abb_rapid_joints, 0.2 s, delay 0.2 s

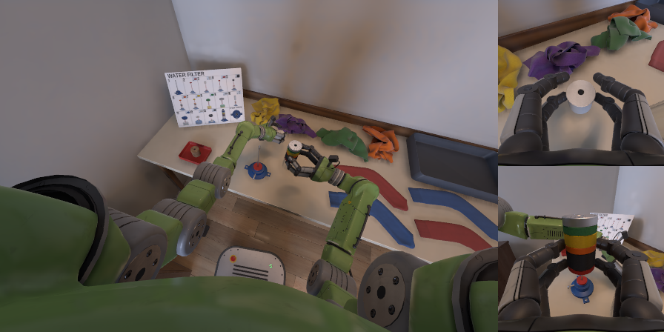R joints 22 -25 45 81 123 -106 44, 491 -93 264, 42 91 0, 91 -42 0, 39, tips 18 -28 146, 18 28 146, -18 28 146, -18 -28 146. L joints -9 27 28 25 69 -50 33, 744 -55 109, 56 -66 -50, -76 -64 1, 34, tips 18 25 147, 18 -25 146, -18 -28 147, -18 28 147. Torso joints 714. Base. Camera 102 10 786, 51 9 -85, 16 -99 0
T_ROB_R: MoveAbsJ [22.1,-25.2,45.1,81.1,122.8,-105.6,44.1], vmax, fine, tool0;
T_ROB_R: g_MoveTo 39.4;
T_ROB_R: Set_thumb [18.1,-27.7,146.1];
T_ROB_R: Set_index [18.4,27.7,145.7];
T_ROB_R: Set_middle [-18.4,27.6,146.2];
T_ROB_R: Set_ring [-18.4,-27.7,146.1];
T_ROB_L: MoveAbsJ [-9.2,26.8,28.2,25.4,69.1,-50.2,33.1], vmax, fine, tool0;
T_ROB_L: g_MoveTo 34.4;
T_ROB_L: Set_thumb [18.3,25.3,146.6];
T_ROB_L: Set_index [18.4,-25.1,146.4];
T_ROB_L: Set_middle [-18.4,-28.3,147.4];
T_ROB_L: Set_ring [-18.4,28.3,147.2];
Set_torso [714.1];
Set_base [0.0,0.0,0.0];

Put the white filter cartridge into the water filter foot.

T_ROB_R: MoveAbsJ [22.1,-25.3,45.2,81.3,122.8,-105.5,44.2], vmax, fine, tool0;
T_ROB_R: g_MoveTo 24.8;
T_ROB_R: Set_thumb [18.2,-19.6,143.9];
T_ROB_R: Set_index [18.4,15.1,142.1];
T_ROB_R: Set_middle [-18.4,16.5,143.8];
T_ROB_R: Set_ring [-18.4,-16.6,143.8];
T_ROB_L: MoveAbsJ [-8.5,16.9,38.8,30.2,66.7,-55.3,39.7], vmax, fine, tool0;
T_ROB_L: g_MoveTo 35.0;
T_ROB_L: Set_thumb [18.3,25.2,146.4];
T_ROB_L: Set_index [18.4,-25.5,146.5];
T_ROB_L: Set_middle [-18.4,-14.3,143.4];
T_ROB_L: Set_ring [-18.4,14.3,143.2];
